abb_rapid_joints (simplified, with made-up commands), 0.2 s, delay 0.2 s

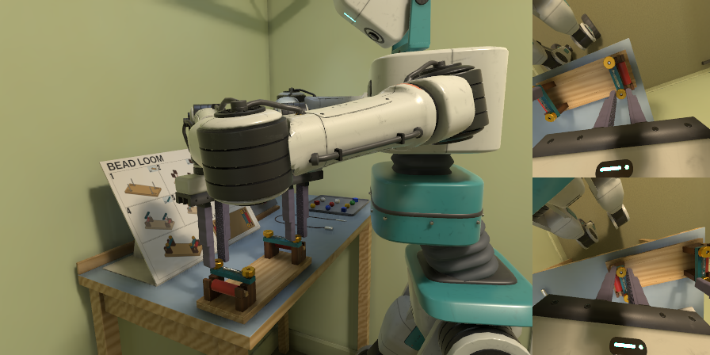R joints 93 6 -95 111 -89 85 -35, 299 39 90, 0 0 -100, 64 77 0, 24. L joints 78 47 -78 111 83 -96 35, 427 198 89, 1 0 -100, 47 88 1, 23. Torso joints 337. Base. Camera 165 774 358, 26 -95 -18, -97 -26 -4
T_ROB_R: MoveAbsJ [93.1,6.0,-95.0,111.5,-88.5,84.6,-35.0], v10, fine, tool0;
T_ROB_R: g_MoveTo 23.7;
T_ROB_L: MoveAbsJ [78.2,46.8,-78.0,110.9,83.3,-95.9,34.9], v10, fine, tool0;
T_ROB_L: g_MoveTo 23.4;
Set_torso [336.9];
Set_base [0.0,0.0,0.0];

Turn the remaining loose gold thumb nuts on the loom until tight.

T_ROB_R: MoveAbsJ [94.1,5.9,-96.0,111.6,-88.2,83.5,16.5], v20, fine, tool0;
T_ROB_R: g_MoveTo 15.8;
T_ROB_L: MoveAbsJ [79.4,46.9,-79.8,110.6,84.1,-95.2,-16.8], v40, fine, tool0;
T_ROB_L: g_MoveTo 17.4;
Set_torso [335.9];
Set_base [-0.2,0.1,0.0];
